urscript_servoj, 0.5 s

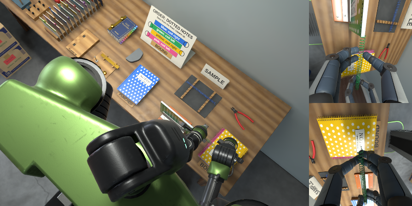R joints -18 -22 115 -15 -55 -156, 376 -147 144, 0 1 -100, -100 2 0, 0, tips 0 -4 143, 12 4 146, -12 6 146. L joints -58 -15 107 -55 -63 -111, 374 -24 168, 35 -1 -94, 94 -3 35, 8, tips 0 14 145, 12 -12 146, -12 -12 146. Torso joints 826. Base. Camera 33 -53 1336, 26 23 -94, 65 -76 -1
servoj([-0.3153, -0.3901, 2.0138, -0.2540, -0.9681, -2.7248]) # right
rq_move(255) # right
set_thumb([0.000, -0.004, 0.143]) # right
set_index([0.012, 0.004, 0.146]) # right
set_middle([-0.012, 0.006, 0.146]) # right
servoj([-1.0157, -0.2600, 1.8737, -0.9529, -1.0976, -1.9322]) # left
rq_move(239) # left
set_thumb([0.000, 0.014, 0.145]) # left
set_index([0.012, -0.012, 0.146]) # left
set_middle([-0.012, -0.012, 0.146]) # left
set_torso([0.826])
set_base([0.000, 0.000, 0.0000])

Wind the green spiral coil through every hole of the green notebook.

set_thumb([0.000, -0.005, 0.144]) # right
set_middle([-0.012, 0.004, 0.145]) # right
servoj([-0.6357, 0.0781, 1.6735, -0.1332, -1.5357, -2.5492]) # left
rq_move(255) # left
set_thumb([0.000, 0.009, 0.143]) # left
set_index([0.012, -0.007, 0.144]) # left
set_middle([-0.012, -0.006, 0.144]) # left
set_base([0.000, 0.000, -0.0001])
